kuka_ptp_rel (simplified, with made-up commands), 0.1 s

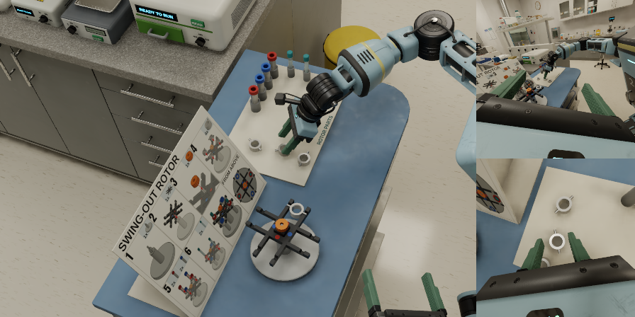R joints 115 68 -98 96 -105 55 29, 597 -427 952, 52 4 -86, 7 -100 0, 48. L joints 69 38 -13 120 115 -65 134, 425 116 1226, 6 -100 -7, -93 -3 -37, 110. Torso joints 432. Base. Camera 616 591 2296, 7 -59 -81, -99 4 -11

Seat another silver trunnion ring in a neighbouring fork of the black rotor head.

R: PTP_REL {A1 -0.86, A2 -0.02, A3 -0.07, A4 -0.19, A5 -0.30, A6 -1.11, A7 0.21}
